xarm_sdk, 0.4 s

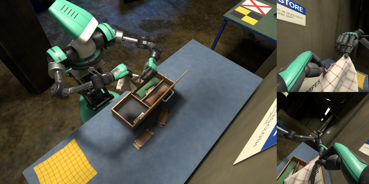R 540 2 1280, 2 57 -82, 2 82 57, 0, tips 17 43 125, 22 54 127, 5 44 123, -12 47 121, -28 49 109. L 584 79 1226, -4 -81 -58, -82 36 -44, 0, tips 13 -50 123, 22 -51 126, 3 -50 125, -13 -47 122, -27 -49 110. Base. Camera 1064 -425 2069, -40 40 -82, 69 73 2
right.set_servo_cartesian([540.5, 2.5, 1280.1, 145.2, 0.2, 178.4])
right.set_gripper_position(0)
right.move_thumb(17.2, 42.7, 124.7)
right.move_index(22.0, 53.5, 126.6)
right.move_middle(4.7, 44.2, 123.2)
right.move_ring(-12.1, 47.3, 121.4)
right.move_little(-27.6, 49.2, 109.4)
left.set_servo_cartesian([584.3, 79.4, 1226.0, -142.9, -43.0, -140.8])
left.set_gripper_position(0)
left.move_thumb(13.2, -49.6, 122.7)
left.move_index(22.4, -50.6, 125.8)
left.move_middle(3.3, -49.9, 124.7)
left.move_ring(-12.6, -46.7, 121.7)
left.move_little(-27.3, -49.0, 109.6)
base.move(0.0, 0.0, 0.0)

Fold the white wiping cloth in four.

right.set_servo_cartesian([539.3, -4.8, 1281.5, 145.2, 0.3, 174.3])
right.move_thumb(21.1, 82.1, 101.1)
right.move_index(18.3, 26.8, 113.7)
right.move_middle(4.8, 37.5, 118.4)
right.move_little(-27.0, 49.4, 109.3)
left.set_servo_cartesian([578.3, 88.5, 1246.4, -141.6, -28.7, -134.2])
left.move_thumb(20.1, -83.4, 101.9)
left.move_index(17.9, -26.0, 113.6)
left.move_middle(4.8, -39.7, 118.9)
left.move_ring(-12.6, -46.6, 121.7)
left.move_little(-27.3, -49.6, 109.5)
